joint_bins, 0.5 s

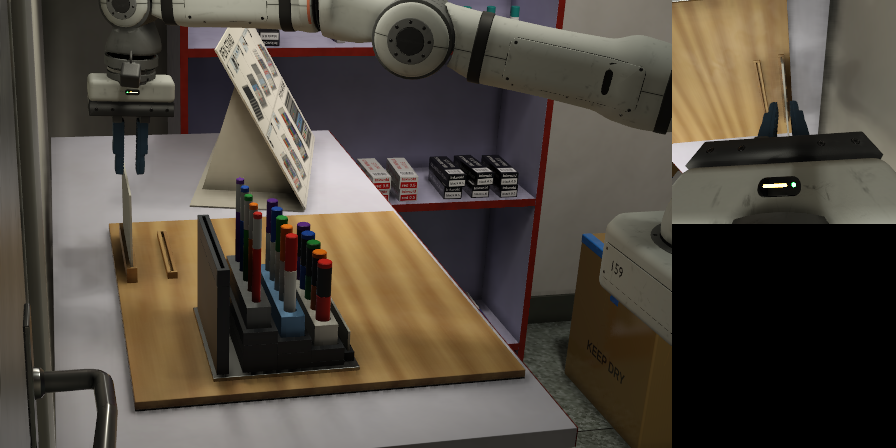R joints 27 75 19 1 84 63, 750 -354 161, 4 0 -100, 100 -1 4, 16. Torso joints 554. Base. Camera 865 1089 630, -26 -90 -36, -97 26 4

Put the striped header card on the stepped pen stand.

128 132 137 128 115 128 1 128 128 128 128
